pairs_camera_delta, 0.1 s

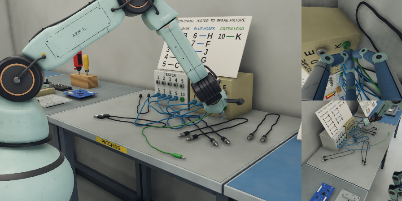R 262 29 1226, 36 28 89, -61 79 0, 3, tips 0 -7 146, 10 4 143, -10 2 143. Base. Camera 415, -4 -96 -26

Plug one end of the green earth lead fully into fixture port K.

position x=-1 y=+2 z=+6 grip=-3 thumb thumb_x=+0 thumb_y=+4 thumb_z=-2 index index_x=-12 index_y=-4 index_z=-7 middle middle_x=+12 middle_y=-2 middle_z=-7 | base forward=+0 left=+0 turn_left=+0.0
